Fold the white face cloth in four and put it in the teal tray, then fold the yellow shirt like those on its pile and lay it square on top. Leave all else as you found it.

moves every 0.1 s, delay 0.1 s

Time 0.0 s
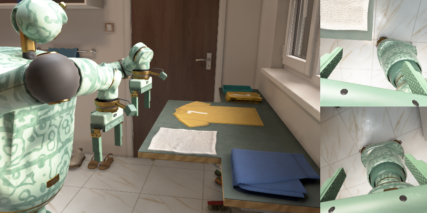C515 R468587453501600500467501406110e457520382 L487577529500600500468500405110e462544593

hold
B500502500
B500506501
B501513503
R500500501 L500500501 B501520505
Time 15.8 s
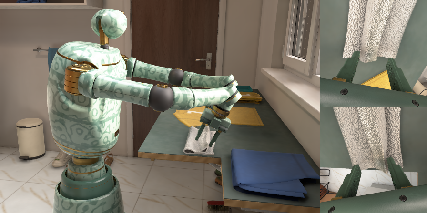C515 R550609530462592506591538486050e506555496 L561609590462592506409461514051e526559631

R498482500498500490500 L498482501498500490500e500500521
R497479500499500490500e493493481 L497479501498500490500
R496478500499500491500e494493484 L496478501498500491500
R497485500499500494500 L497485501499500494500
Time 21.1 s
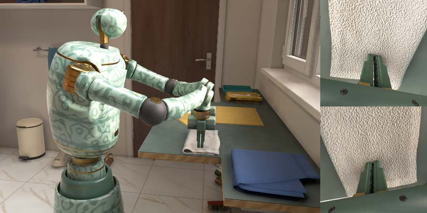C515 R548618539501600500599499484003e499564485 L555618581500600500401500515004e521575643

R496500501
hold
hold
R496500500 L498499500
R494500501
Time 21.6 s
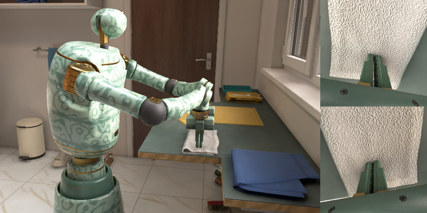C515 R547618539501600500599499484003e499564484 L555618581500600500401500515004e521576644

R493500501 L497500500
R493500501 L497500501
R493500501 L497500501
R494500501 L497500501
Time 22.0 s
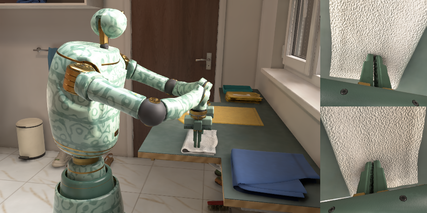C515 R544618539501600500599499484003e498564483 L554618582500600500401500515004e521576644

R496500501
R498500500
hold
hold
R499497500 L499496500
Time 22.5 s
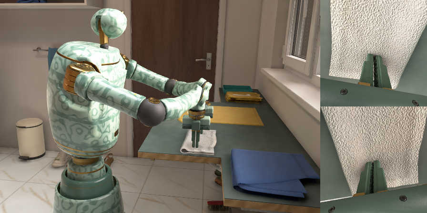C515 R543618539501600500599499484003e498564483 L553618582500600500401500515004e520576645

R499493500500500500504 L499492500
R499489500 L499488500
R499486500500501500508 L500487500500497500506
R497483498500504500500 L500488501500490500500
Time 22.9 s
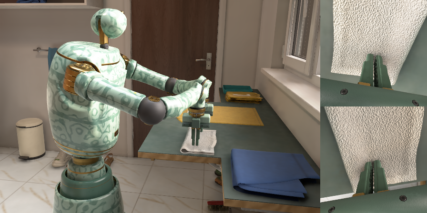C515 R543615539501600500599499484011e498563482 L553615582500600500401500515004e521574645

R495482495500507500507 L500490502500484500510e503493503
R492481490500508501500 L500491503500481500500e502494504
R489481487500508501507 L501492504500480500505
R486480483500508500500 L502492505500479500500
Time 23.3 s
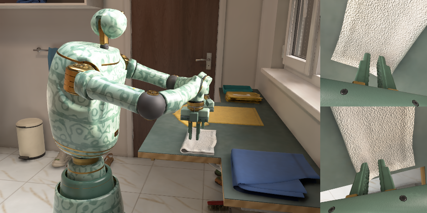C515 R541607536500600500597500475025e498558479 L553611583500600500400500492019e523570646

R483481481500508500507 L501492506500479500505
R482481479500508500500 L502493507500480500500
R481481478500508501507 L502494507500480500505
R479483477500508501500e482489477 L502495507500480500500
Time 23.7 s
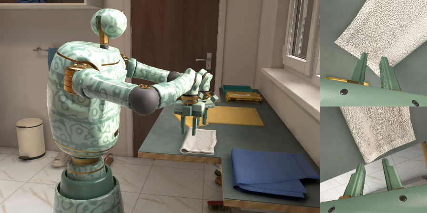C515 R533599528501600500593499463039e493551470 L554608585500600500407500462029e524566649

R479484477499508501505e481490478 L502495507500480500505
R479486476499509500500 L502496507500480501500
R480487477500509500500 L502497506500480500500
R480489478500510501500 L501499505500480500500
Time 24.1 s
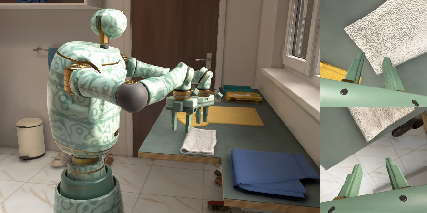C515 R525593518501600500588499452044e485546461 L555606588500600500423500437034e524562652

R479490477500512501500 L501500504500480500500
R478491476500513501500 L501501504500480500500e499500503
R477491475500512500500 L501502504500480500503
R476491475499512500500 L500504504500481500500
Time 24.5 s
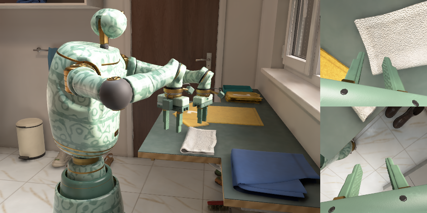C515 R516589509500600500578500438044e474542452 L556607590500600500445500417035e524561654

R475492474499512501500 L500505504500481500500
R474493473500512501500 L501506503500480500500
R474494472500512500500 L501507502500481500500
R478496476500510500500 L500507502500485500500
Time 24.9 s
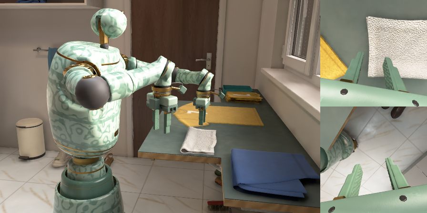C515 R506586498500600500566500425044e460540445 L557609591500600500471500404037e524560655

R483497483500507501500 L499505502500489500500
R491499491500504501500 L500503501500494500500
hold
hold
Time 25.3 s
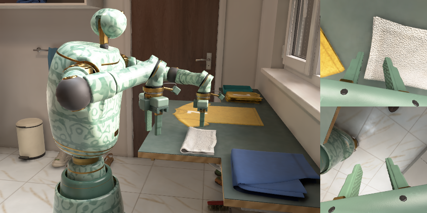C515 R500585491500600501559500419044e448540441 L557611592500600500484500401037e524561656

L499499500500500500500
hold
hold
L500503500497500500500
L500506499494500501500
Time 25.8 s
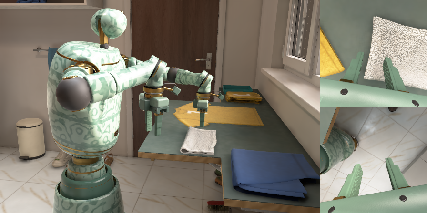C515 R500585491500600500559500419044e448540441 L556611592500600500484500401037e524561656

L500510498491500501500
L500511497490500501500
L499511497490500502500
L499510498492500501500
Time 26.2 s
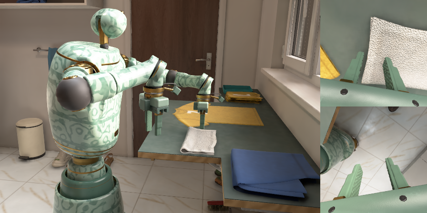C515 R500585491500600500559500419044e448540441 L557615591498599489484489402037e521566659

L499508499
L499506499499500500500
hold
L500501500
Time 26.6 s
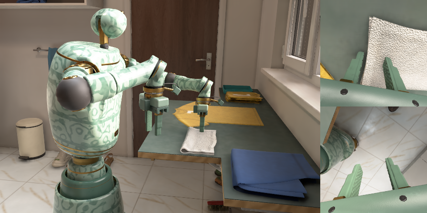C515 R500585491500600500559500419044e448540441 L557619590497598482485482403037e519569661

hold
hold
L500500499499500500496
L499500498498500500491
L499500497497500500500
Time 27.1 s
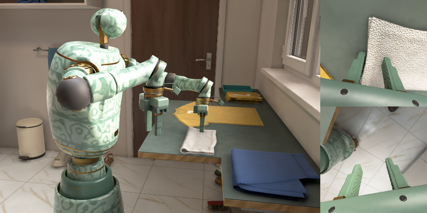C515 R500585491500600500559500419044e448540441 L557619590497598481485481403028e519570661

L499500497497500501494
L499500497496500501500
L499499497495500501495
L499499497494500501500
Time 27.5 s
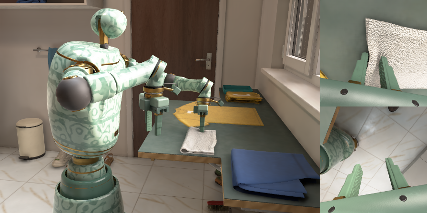C515 R500585491500600500559500419044e448540441 L556619589496597476485476404018e519571661

L499500497494500501500
L499500498496500500500
hold
hold
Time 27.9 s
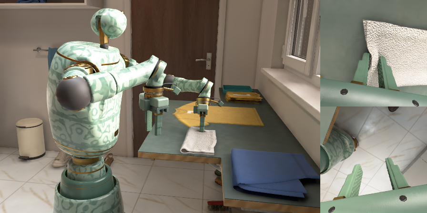C515 R500585491500600500559500419044e448540441 L556619588495595470485469406017e517572663

hold
hold
L500500498496500501494
L499499497492500501491
L499499497494500501500
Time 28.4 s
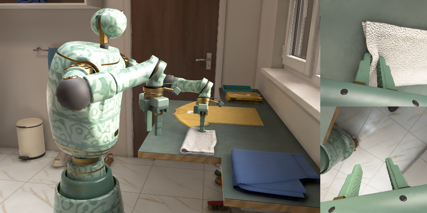C515 R500585491500600500559500419044e448540441 L556619587495594466486466407009e517573663

L499499498498500500497
hold
hold
hold
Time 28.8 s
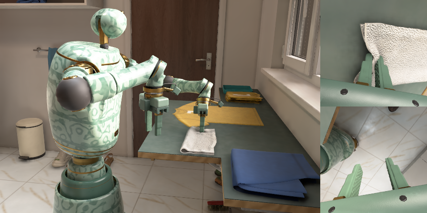C515 R500585491500600500559500419044e448540441 L556619586495593463486463408007e516574664

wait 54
L499496499502500500500
L499491498504500500500
L499485496507500499500
L498482494510501498500
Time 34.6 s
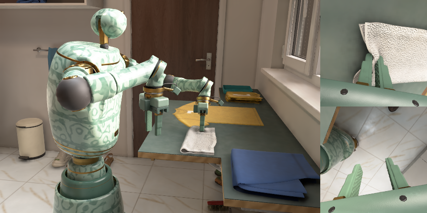C515 R500585491500600500559500419044e448540441 L556616586495594467486466407007e517573663

L498480490511501498500
L497479486512500498500
L496481481512500498500
L495482478512500498500
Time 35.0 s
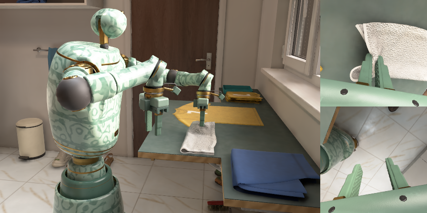C515 R500585491500600500559500419044e448540441 L555608581498598483485483403007e523564656

L495485476511500499500e509481463
L495487476510500498500e507483462
L494490476510500498500e504484462
L495491477509500498500
